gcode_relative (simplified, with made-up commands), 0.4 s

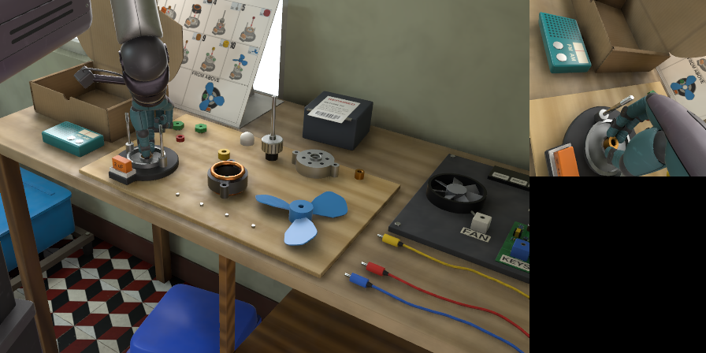R 475 -1 44, -9 -4 -100, 94 34 -10, 11, tips 15 34 124, 24 58 125, 7 60 125, -10 40 59, -21 40 54. Base. Camera -455 -411 583, 84 16 -51, 20 -98 3

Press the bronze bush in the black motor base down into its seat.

G91 G1 X-0.5 Y0.6 Z1.8 A0.0 B0.0 C0.0 S0.0
M100 (thumb) 0.7 1.1 -1.0
M100 (index) -0.1 -1.6 -1.0
M100 (middle) -0.6 -1.7 -0.3
M100 (ring) 0.1 1.0 -1.4
M100 (little) -0.3 1.1 -1.7
